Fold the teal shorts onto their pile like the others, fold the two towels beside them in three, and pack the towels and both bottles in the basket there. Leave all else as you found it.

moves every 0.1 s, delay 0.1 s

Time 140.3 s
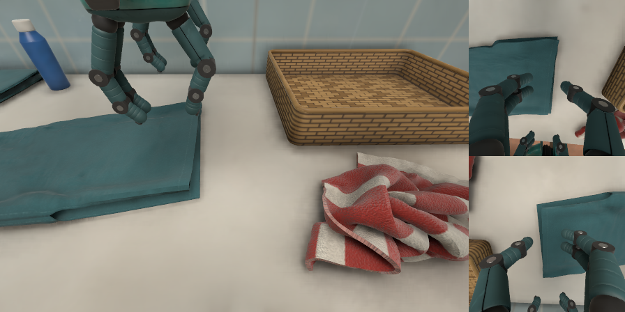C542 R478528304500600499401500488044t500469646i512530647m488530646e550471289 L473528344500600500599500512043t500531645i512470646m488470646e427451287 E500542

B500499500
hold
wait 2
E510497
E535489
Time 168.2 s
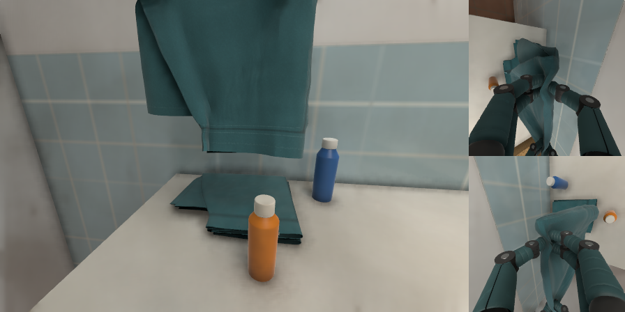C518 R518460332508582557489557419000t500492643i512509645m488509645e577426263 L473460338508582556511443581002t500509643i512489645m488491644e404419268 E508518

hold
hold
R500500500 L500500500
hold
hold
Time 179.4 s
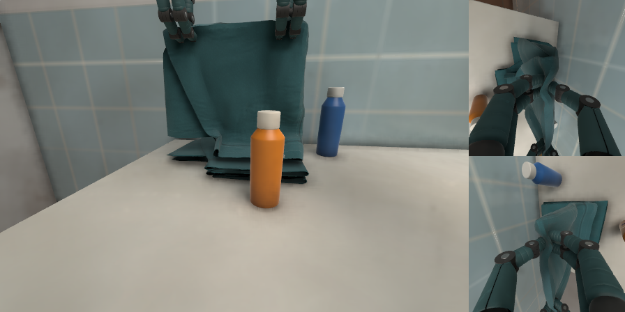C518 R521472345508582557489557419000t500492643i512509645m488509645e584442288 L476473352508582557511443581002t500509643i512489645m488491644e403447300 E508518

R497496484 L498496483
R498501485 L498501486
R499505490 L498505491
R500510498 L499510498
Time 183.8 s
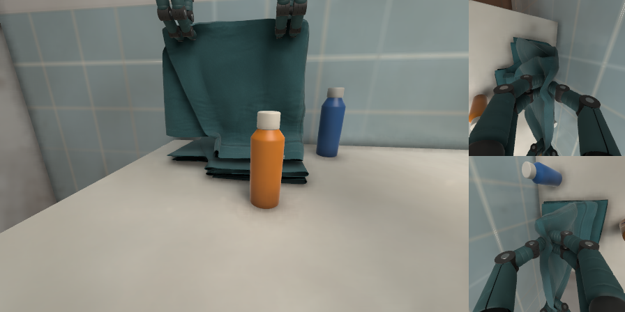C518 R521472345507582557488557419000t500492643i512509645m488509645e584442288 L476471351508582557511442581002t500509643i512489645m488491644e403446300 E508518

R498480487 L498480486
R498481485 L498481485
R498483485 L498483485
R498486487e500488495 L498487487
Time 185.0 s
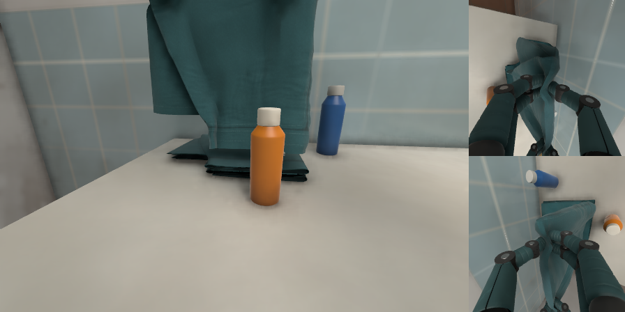C518 R519460336508582557488557419000t500492643i512509645m488509645e584434285 L475460343508582557511442581002t500509643i512489645m488491644e403439298 E508518

hold
R500503498 L499503498
R499507496 L499507497
R499511496 L499512497500499500500
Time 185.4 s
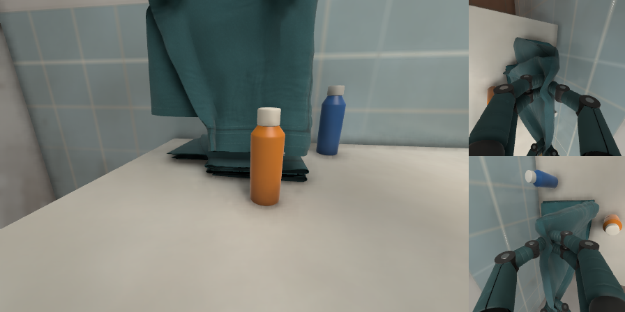C518 R519461336508582557488557419000t500492643i512509645m488509645e584434286 L475461342508582557512442581002t500509643i512489645m488491644e402440298 E508518

R500514498 L499515497499499500500
R501515500 L500515500
R501515502 L501514503
R501514507 L501514506
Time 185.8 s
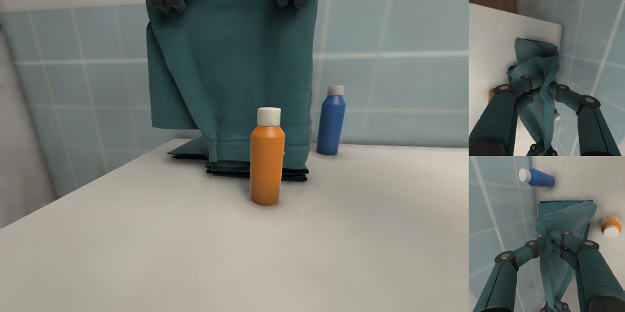C518 R519467335508582557488558419000t500492643i512509645m488509645e585437286 L475467342508582557511443581002t500509643i512489645m488491644e401442298 E508518

R502513511 L501513510
R502513512 L501512512
R502513512 L502512512
R501512511 L502512512
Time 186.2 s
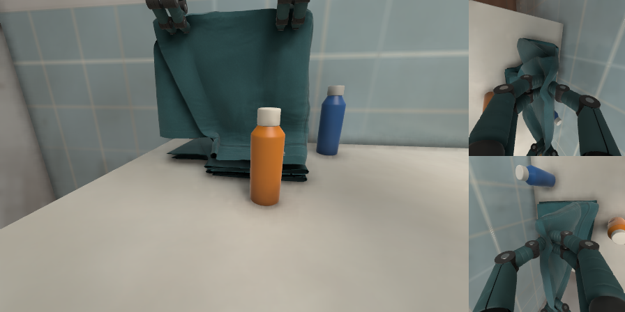C518 R520474341508582557488557419000t500492643i512509645m488509645e585441288 L476473347508582557511443581002t500509643i512489645m488491644e402446299 E508518

R501512510 L502512511
R502512511 L502511511
R502512511 L501512511
R502511511 L501512511
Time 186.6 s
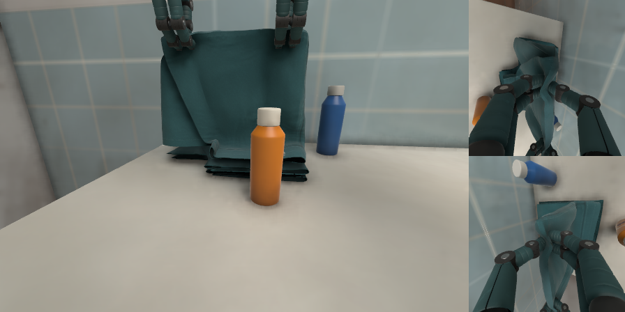C518 R521479345508582557488557419000t500492643i512509645m488509645e585444289 L476479352508582557511443581002t500509643i512489645m488491644e403449301 E508518

R502511512 L502511511
R502511512501500499500 L502511512
R502512511 L502512512
R502512511500500500500 L501512511
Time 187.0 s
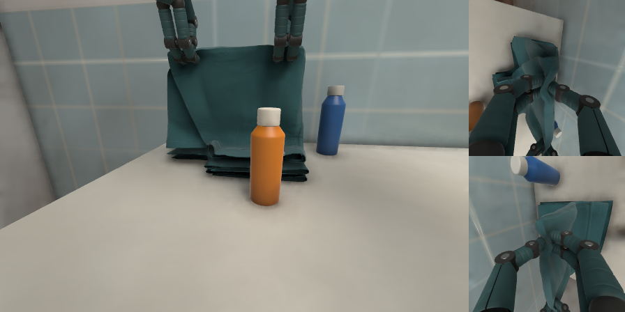C518 R521483350508582557489558419000t500492643i512509645m488509645e585447290 L477484356508582556511443581002t500509643i512489645m488491644e404451302 E508518

R502512511 L501511511
R502512511 L502512511
R502512511 L502512511
R502512511 L502511511
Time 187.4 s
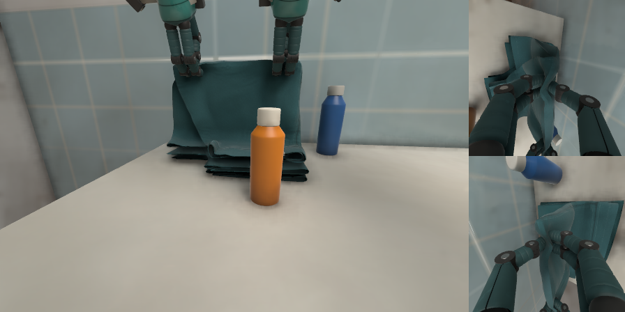C518 R522489356508582557488557419000t500492643i512509645m488509645e584451291 L478490362508582556511443581002t500509643i512489645m488491644e405455303 E508518

R502511511 L501511511
R502509509 L501510509
R501506506 L501507506e500500500
R500503503
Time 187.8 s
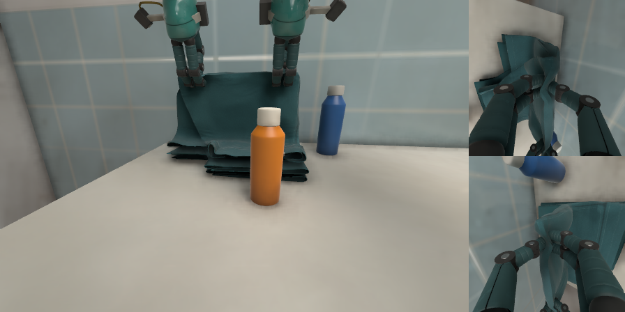C518 R523494359508582557488557419000t500492643i512509645m488509645e583453291 L478494366508582556511443581002t500509643i512489645m488491644e407457304 E508518

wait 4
L500500500
hold
R501501501 L500501501
R501503503 L500503504
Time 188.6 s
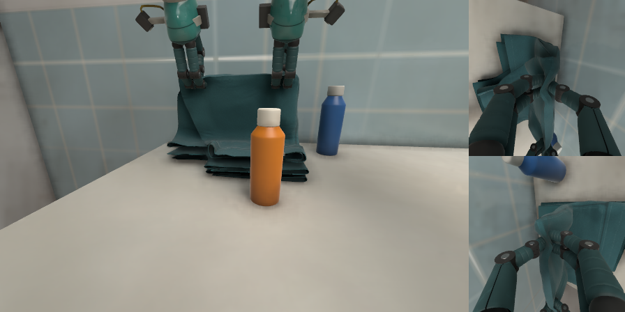C518 R523494360508582557488558419000t500492643i512509645m488509645e583454292 L478494366508582557511443581002t500509643i512489645m488491644e407457304 E508518

R501507506 L501506507
R501509508 L501509509
R502510510 L501510510
R502510511 L501510511
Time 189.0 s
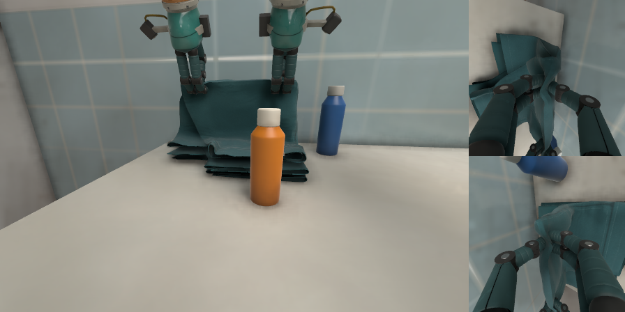C518 R523497363508582557488557419000t500492643i512509645m488509645e582455292 L479497369507582556511443582002t500509643i512489645m488491644e408458305 E508518

R502511510 L502510511
R502511510 L502510511
R502510511 L501510511501500499500
R502510511 L501510510
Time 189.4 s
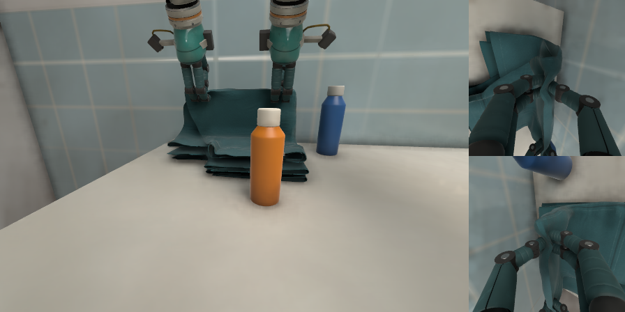C518 R524502367508582557488557419000t500492643i512509645m488509645e581458293 L479502374508582556511443581002t500509643i512489645m488491644e410461306 E508518

R502510511 L501510511
R502510511500500499500 L502510511
R502510511 L502510511
R502510510 L501510511
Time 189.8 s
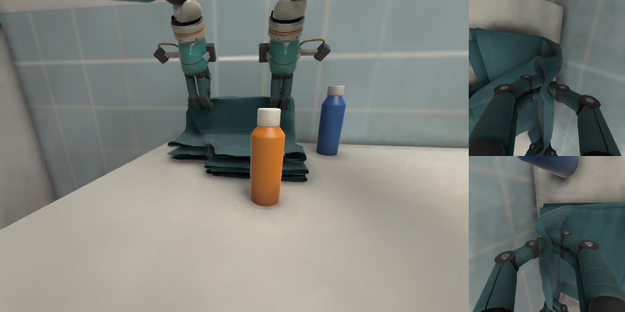C518 R524506372508582557488557419000t500492643i512509645m488509645e579461294 L480506379508582557511443581002t500509643i512489645m488491644e412463307 E508518

R502510510 L501510511
R502510511 L502510511
R502510511 L502510511
R502510511 L501510511
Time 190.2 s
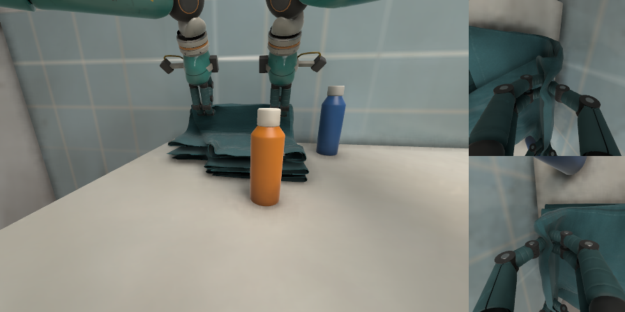C518 R525511377508582557488557419000t500492643i512509645m488509645e576463294 L481511384508582557511443581002t500509643i512489645m488491644e415466308 E508518

R502510511 L502509511
R502510511 L502509512
R502509512 L502509512
R502508512 L501509512
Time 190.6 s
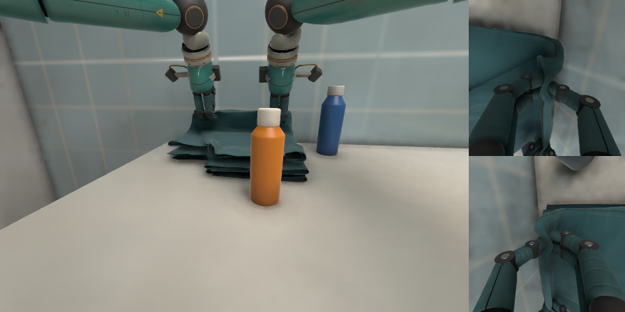C518 R526515382508582557488557419000t500492643i512509645m488509645e573466295 L482515389508582557511443581002t500509643i512489645m488491644e419468309 E508518

R502508512 L501508512
R502508512 L502507512
R503507513 L502507513501500500500
R503507513 L502507514
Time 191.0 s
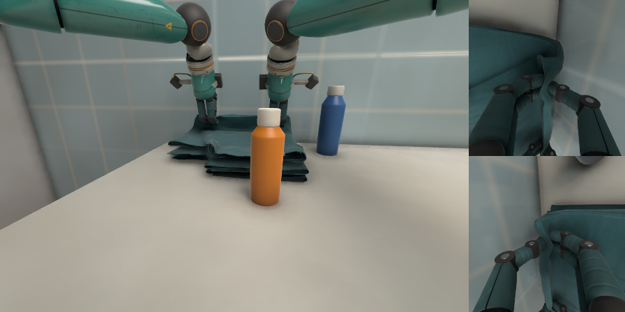C518 R527519388508582557488557419000t500492643i512509645m488509645e567469296 L482519395508582557511443581002t500509643i512489645m488491644e424471310 E508518

R502506511 L502506512
R502505509 L502504509
R501503506 L501502506
L500501502
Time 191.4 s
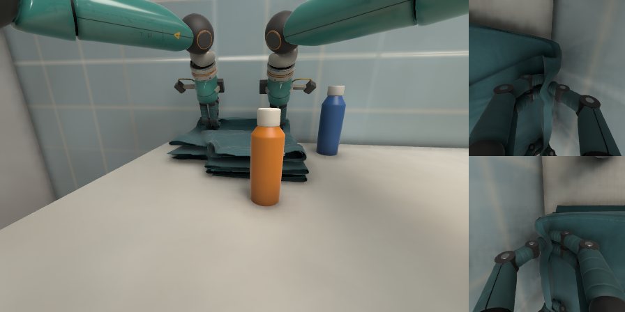C518 R527521392508582557488557419000t500492643i512509645m488509645e563470296 L483521399508582557511442581002t500509643i512489645m488491644e427472311 E508518

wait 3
Rt500515492i500488495m500487494 Lt500484492i500514494m500513495
Rt500511495i500491497m500490496 Lt500486493i500512495m500511496
Rt500510496i500492497m500491497 Lt500487494i500511496m500509496
R500498500t500503499i500497499m500497499 L500498500t500495498i500505499m500503499
R500497500t500492502i500506501m500506501 L500497500t500507502i500495501m500494501
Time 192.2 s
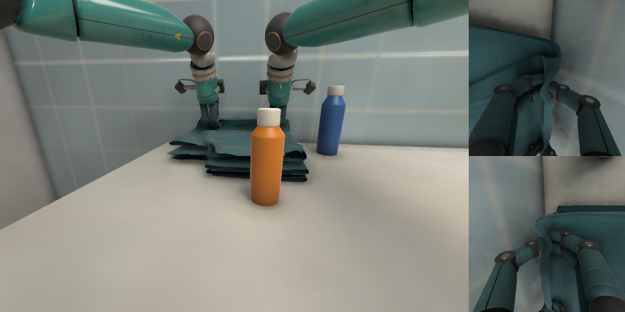C518 R527521392508582557488557419001t500491644i512510645m488510646e563470297 L483521399508582557511442581003t500509643i512489645m488491645e428472311 E508518

R500497500t500489502i500509501m500509501 L500497500t500510502i500492501m500491502
R500498500t500487502i500511501m500510501 L500498500t500514502i500488501m500487502
R500497500t500490501i500509501m500509501 L501497500t500510501i500491501m500491501
R500497500t500493500i500506500m500506500 L500497500t500507500i500493500m500493500
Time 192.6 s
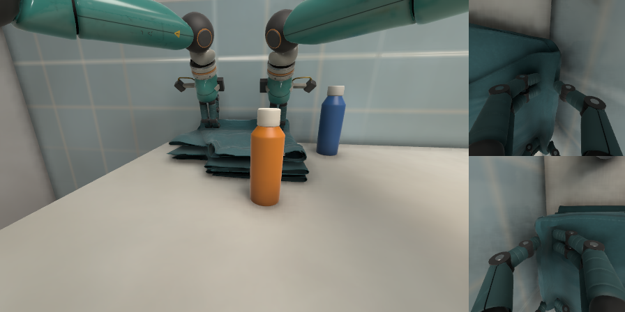C518 R527520392508582557488557419024t500479646i512520647m488520647e563470297 L483520399508582557511442581026t500522645i512479647m488479647e428471311 E508518

R500497500t500495500i500505500m500506500 L500497500t500504500i500496500m500495500
R500497500t500494500i500506500m500506500 L500497500t500506500i500493500m500493500
R500497500t500495500i500506500m500506500 L501497500i500495500
R500498500
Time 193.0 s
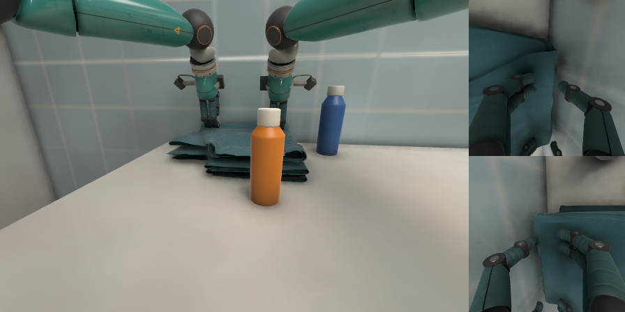C518 R527519392508582557488557419038t500472646i512527647m488527647e563469297 L483519399508582557511442581039t500528645i512473647m488473647e428471311 E508518

L500499500
hold
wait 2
R499492499 L500494499
R498483497e503487500 L500486497
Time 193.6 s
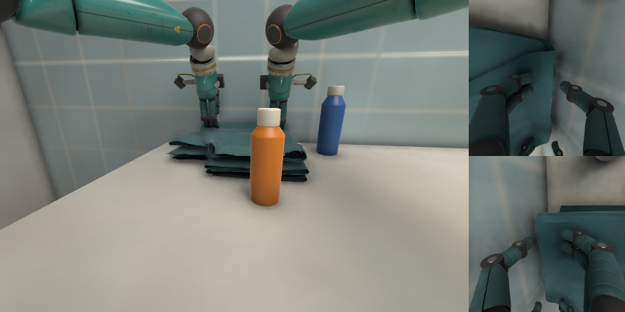C518 R527519392508582557488557419041t500470646i512529647m488529647e563469297 L483518399508582557511442581041t500530645i512471647m488471647e428471311 E508518

R497473494 L499477493
R497468491500499500500 L499473490499501500500
R497467489499499500500 L499476489498501501500
R498470488498500500500 L499483487497500501500
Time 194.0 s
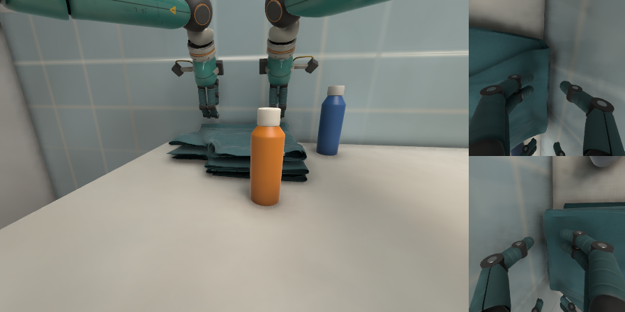C518 R526506389508582557489558419041t500470646i512529647m488529647e566460296 L483508396509582557512443581041t500530645i512471647m488471647e425465311 E508518

R499474486495500501500 L498488485495500501500
R500474484493500501500 L498490483493500501500
R501475481492500501500 L500491480492500501500
R503476479492500501500 L500492477491500501500
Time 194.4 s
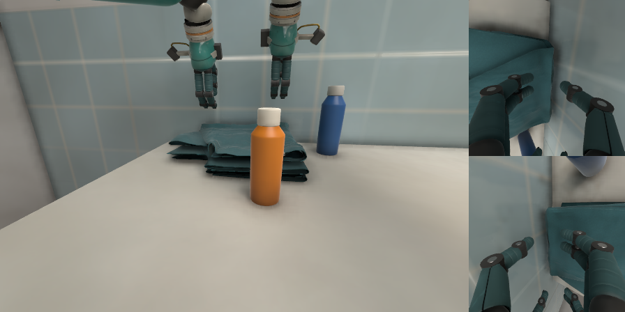C518 R526494383507586551489551415041t500470646i512529647m488529647e568454295 L482503389507586550512450586041t500530645i512471647m488471647e423461310 E508518

R504477477492501501500 L500493475491500502500e497490498
R505478475492501501500 L500494473491500502500e496490498
R506479473492500502500 L501495470491500501500
R507481471492500502500 L501496467491500501500
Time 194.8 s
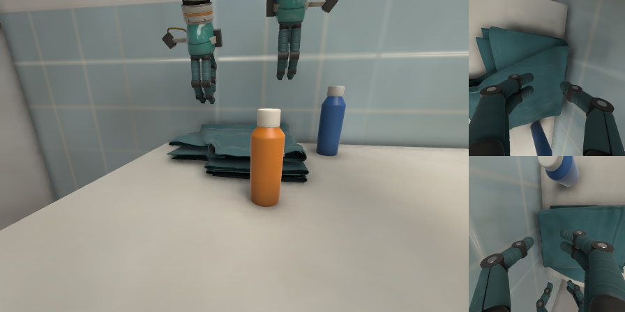C518 R528485373506591542488542410041t500470646i512529647m488529647e571449294 L482500379506592540513460591041t500530645i512471647m488471647e422458310 E508518

R508481469492500501500e516486493 L501495465492500501500
R510484466491500501500 L501497463491500502500
R511485464491500501500 L501498461491500502500
R511487464492500501500 L501498460491500501500
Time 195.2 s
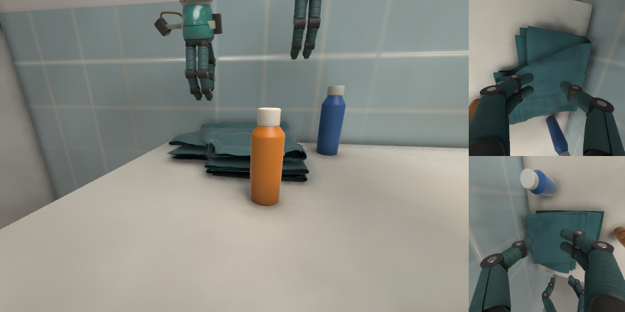C518 R531477359504595531488531406041t500470646i512529647m488529647e579444291 L483499363504596528514472595041t500530645i512471647m488471647e419457309 E508518

R509491469494501501500 L501499466493500501500
R507495477495501501500e514493492 L500500475495500501500
R504498488e508492494 L500501487
L500500496498500500500
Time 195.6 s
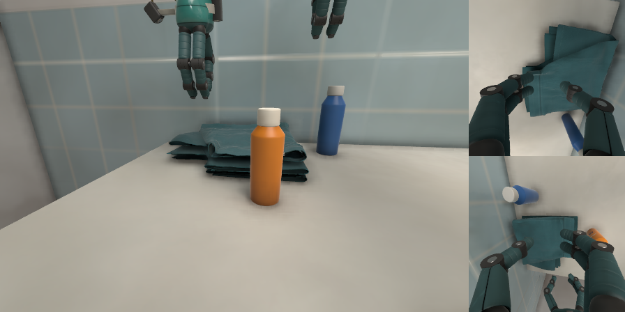C518 R536473346503597522487522403041t500470646i512529647m488529647e587442288 L483498348503598519514481597041t500530645i512471647m488471647e416456308 E508518

hold
hold
hold
hold
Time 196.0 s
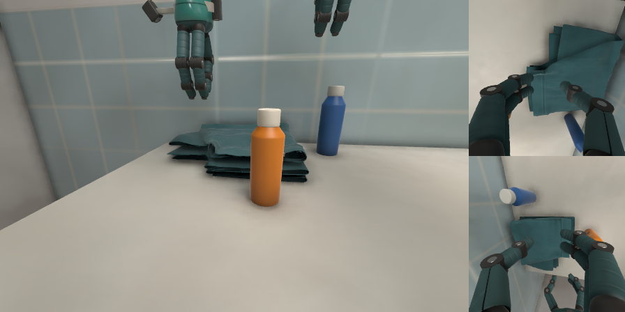C518 R536473345503598521487521403041t500470646i512529647m488529647e587441287 L483498347503599517514483597041t500530645i512471647m488471647e416456308 E508518

L501500500
hold
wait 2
L504503500501500500500
L508506500502500500500
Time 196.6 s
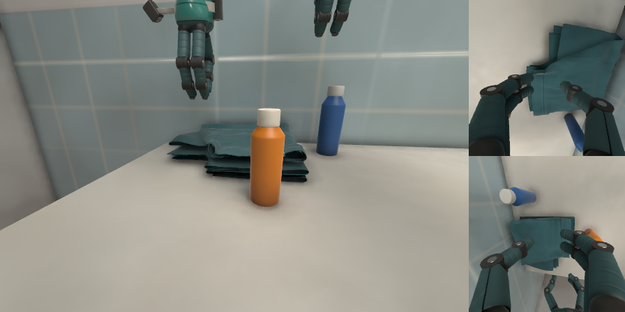C518 R536473345503598521487521403041t500470646i512529647m488529647e587441287 L484498347503598518514482597041t500530645i512471647m488471647e417456308 E508518

L512510500503500500500
L513512500503500500500
L513514500503500500500
L513514500504499499500
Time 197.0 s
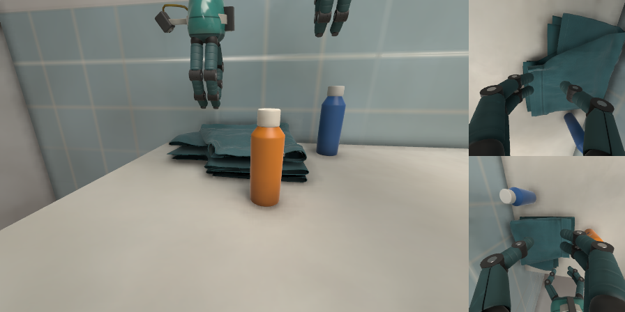C518 R536473345503598521487521403041t500470646i512529647m488529647e587441287 L490503347503598522514478597041t500530645i512471647m488471647e420459309 E508518

L511514500504499499500
L509514500504500499500
L506515500504500500500
L504516500504500500500
